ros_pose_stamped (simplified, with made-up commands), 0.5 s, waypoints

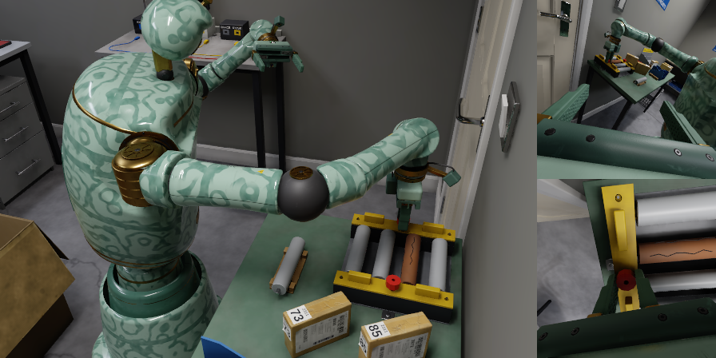R 649 -186 68, 0 0 -100, -21 -98 0, 27. L 408 332 237, 25 -95 -17, -95 -28 17, 110. Base. Camera 358 -1017 760, 0 83 -56, 100 -3 -4
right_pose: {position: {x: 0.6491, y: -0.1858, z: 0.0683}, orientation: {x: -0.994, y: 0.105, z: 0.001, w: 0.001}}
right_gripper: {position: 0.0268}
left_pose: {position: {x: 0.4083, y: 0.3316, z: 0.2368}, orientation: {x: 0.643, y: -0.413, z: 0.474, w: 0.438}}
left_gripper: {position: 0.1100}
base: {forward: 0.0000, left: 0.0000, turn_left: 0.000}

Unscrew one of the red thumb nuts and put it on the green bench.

right_pose: {position: {x: 0.6516, y: -0.1874, z: 0.0678}, orientation: {x: -0.885, y: -0.465, z: 0.000, w: -0.004}}
right_gripper: {position: 0.0000}
left_pose: {position: {x: 0.4091, y: 0.3315, z: 0.2366}, orientation: {x: 0.643, y: -0.413, z: 0.474, w: 0.438}}
base: {forward: 0.0001, left: 0.0000, turn_left: 0.001}
